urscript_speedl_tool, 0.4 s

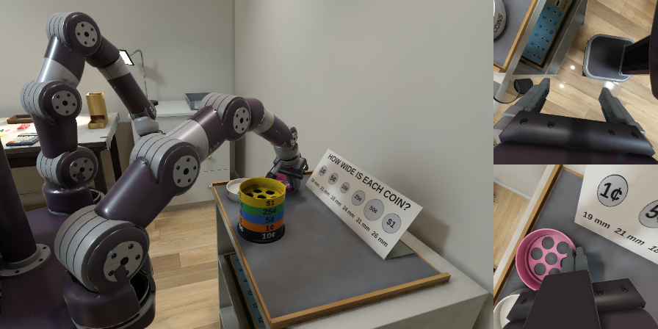R 170 445 870, 28 88 39, 81 0 -58, 6. L -264 418 822, 23 94 -25, -82 5 -57, 94. Camera 486, 1 40 92, 100 -1 0

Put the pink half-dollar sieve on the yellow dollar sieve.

speedl(in_tool([0.008, 0.001, -0.013, -0.01, 0.00, 0.00]), a=5) # right
rq_move(255) # right
speedl(in_tool([0.000, 0.000, 0.000, 0.00, 0.00, 0.00]), a=5) # left
rq_move(0) # left
